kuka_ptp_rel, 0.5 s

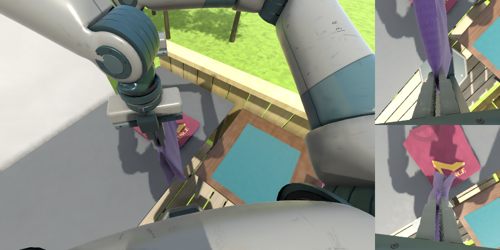R joints 104 14 -93 97 103 -89 -97, 560 17 1242, 0 0 -100, -1 -100 0, 7. L joints 129 13 -107 138 114 -59 111, 325 17 1241, 0 0 -100, -1 -100 0, 7. Torso joints 884. Base. Head -12 55. Camera 124 -18 1599, 56 -12 -82, -21 -98 0

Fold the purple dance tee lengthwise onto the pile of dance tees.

R: PTP_REL {A1 -0.02, A2 0.12, A3 0.00, A4 0.06, A5 -0.01, A6 0.02, A7 -0.06}
R: GRIP(5.6)
L: PTP_REL {A1 0.00, A2 -0.16, A3 0.05, A4 -0.15, A5 0.09, A6 -0.03, A7 -0.01}
L: GRIP(4.5)
SET_base({forward -0.1, left 0.3, turn_left 0.06})
